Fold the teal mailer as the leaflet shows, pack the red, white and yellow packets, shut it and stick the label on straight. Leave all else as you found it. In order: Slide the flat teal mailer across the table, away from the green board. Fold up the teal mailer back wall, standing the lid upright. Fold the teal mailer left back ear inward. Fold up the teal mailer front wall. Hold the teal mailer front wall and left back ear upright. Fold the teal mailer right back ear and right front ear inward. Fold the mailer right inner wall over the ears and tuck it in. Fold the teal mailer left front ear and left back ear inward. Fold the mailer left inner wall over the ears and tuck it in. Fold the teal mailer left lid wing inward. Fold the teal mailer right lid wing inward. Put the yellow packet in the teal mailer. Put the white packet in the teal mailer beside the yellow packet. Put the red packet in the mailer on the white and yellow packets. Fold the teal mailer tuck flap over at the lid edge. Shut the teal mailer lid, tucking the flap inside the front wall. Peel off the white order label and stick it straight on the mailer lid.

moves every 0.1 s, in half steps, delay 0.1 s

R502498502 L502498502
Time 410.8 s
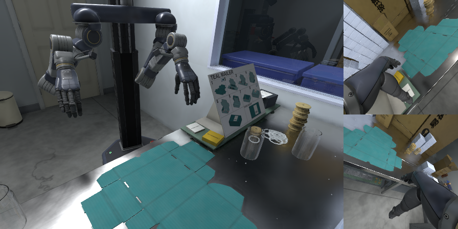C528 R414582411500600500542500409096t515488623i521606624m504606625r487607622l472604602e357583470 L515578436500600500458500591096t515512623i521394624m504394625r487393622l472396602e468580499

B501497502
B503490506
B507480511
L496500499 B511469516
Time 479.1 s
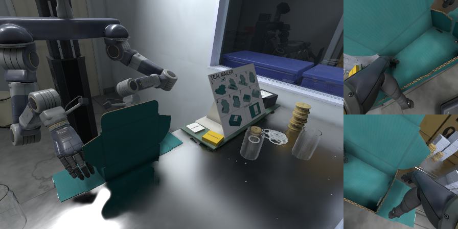C528 R430615372514598511563500422096t515487623i521607624m504607625r487607621l472605602e355616412 L469624414493599510437488577096t516520618i521387620m504386621r487386617l471389597e498581496

R500502500t500498499i500503499m500503498r500503499l500503498e523508527 Lr500505503
R477504503495490495500t500489494i500511493m500511493r500508495l500508494e498512549
R449506508488480487500t501483490i500518487m500517488r500517488l499516487
R435508509485476485500t501480486i500518486m500518487r500519486l497517484 Lr501501500
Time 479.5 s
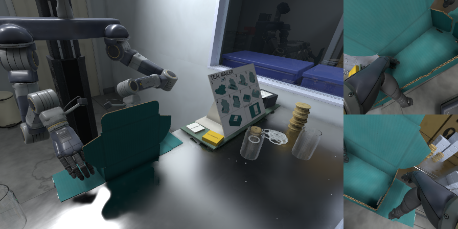C528 R429615372515598510565498424096t516484621i521611622m504611623r487611619l472608600e358619420 L469624414493599510437488577096t515515620i521390621m504387620r487391621l472394601e498580496

R432508511485474485500t498487489i500513490m500512491
R434508511485472485500t499494493m500507494r500507494l498506493
R434508511485472485500t499498497
R434510511485472485500
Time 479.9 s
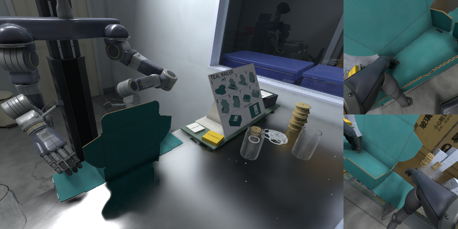C528 R414617374526596503577481439096t515464607i521629608m504629609r487630606l469624584e352620440 L469624414492599510437487577096t515514620i521390621m504387620r487391621l472394601e498580496

R434510511485472485500
R435510509485474485500
R435512509487474483500
R450518514491482482500
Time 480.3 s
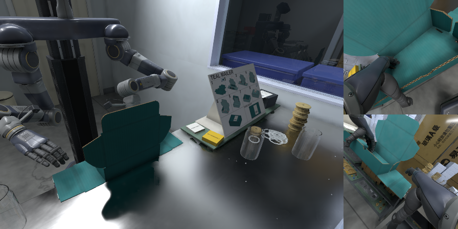C528 R400618376538592498584464459096t515464606i521630607m504631608r487631604l469625584e355619451 L469624414492599510437487577096t515514620i521390621m504387620r487391620l472394601e498580496

R471524523499496477500
R486532530507506475500
R494536531512512474500
R499538533513514474500
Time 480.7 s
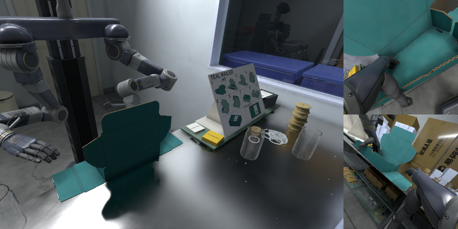C528 R392623381554584498578449464096t515464606i521630607m504631608r487631604l469625584e359617458 L469624414492599510437487577096t515514620i521390621m504387619r487391620l472394601e498580496

R499540535514514472500
R502544531514516472500
R507550526514516472500
R512558519513514474500
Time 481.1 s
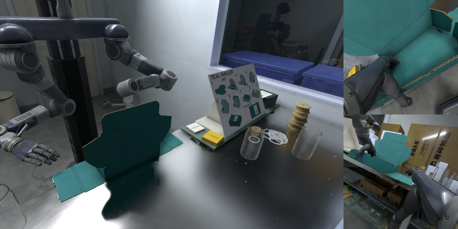C528 R392632388571571499561438450096t515464606i521630607m504631608r487631604l469625584e364612470 L469624414492599510437487577096t515514620i521390621m504387619r487391620l472394601e498580496

R518564512513514474500e519494508
R521568508514514472500
R522566511514514472500
R515544507508510483500
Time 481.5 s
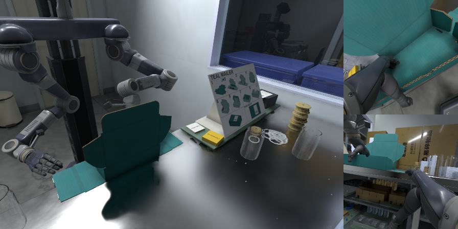C528 R396645392584554496540433437096t515464606i521630607m504631608r487631604l469625584e368610472 L469624414492599510437487577096t515514620i521390621m504387619r487391620l472394601e498581496

hold
hold
R500500498502500500500
hold
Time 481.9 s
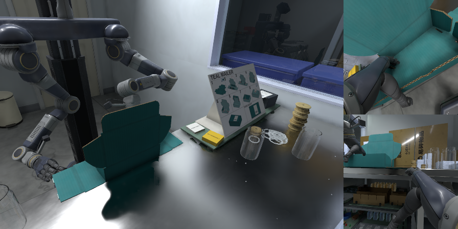C528 R398650393588547494532433433096t515464606i521630607m504631608r487631604l469625584e368610472 L469624414492599510437487577096t515514620i521390621m504387619r487391620l472394601e498581496

hold
R511500486
R525500468
R531500459
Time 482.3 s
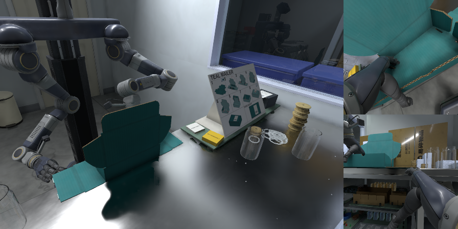C528 R399650391588547495532433433096t515464606i521630607m504631608r487631604l469625584e368610472 L469624414492599510437487577096t515514620i521390621m504387619r487391620l472394601e498581496

R529498459
R516484473498500502500
R502468488497498505500
R493462494495494515500
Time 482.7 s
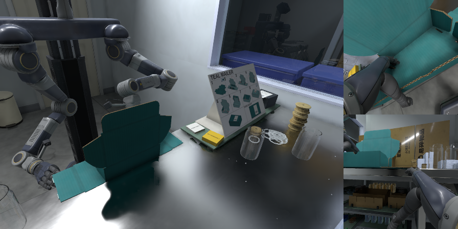C528 R405649384588548495532433433096t515464606i521630607m504631608r487631604l469625584e366613468 L469624414492599510437487577096t515514620i521390621m504387619r487391620l472394601e498581496

R487460491489488522500
R486458489487486526500i500500499
R487454491488484528500
R491448492488484528500
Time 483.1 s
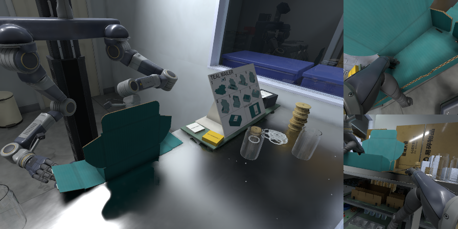C528 R402640382580560497548435441096t515464606i521629608m504631608r487631604l469625584e364613468 L469624414492599510437487577096t515514620i521390621m504387619r487391620l472394601e498581496

R495446495488484528500i501502499
R502444498486486528500
R509444504487486526500i501503499
R513446507488484526500
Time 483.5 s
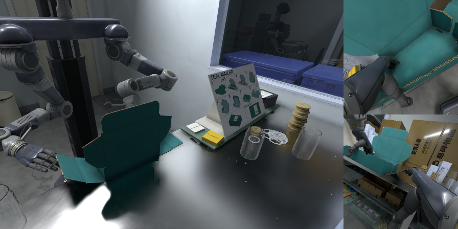C528 R400629381565576499568442454096t515464606i521629607m504631608r487631604l469625584e361615465 L469624414492599510437487577096t515514620i521390621m504387619r487391620l472394601e498581496

R515448507488482528500i501502499
R520450510486484528500
R526454513487484526500
R529458516488484526500
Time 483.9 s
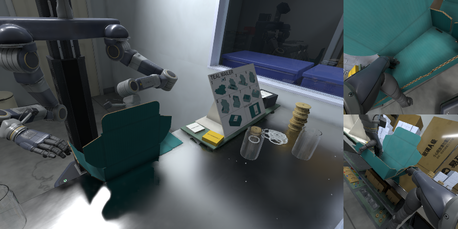C528 R403618383547588498584455469096t515464606i521630607m504631608r487631604l469625584e357618457 L469624414492599510437487577096t515514620i521390621m504387619r487391620l472394601e498581496

R529462516488486526500i502501498
R520474512492490517500
R507490504497496505500
hold
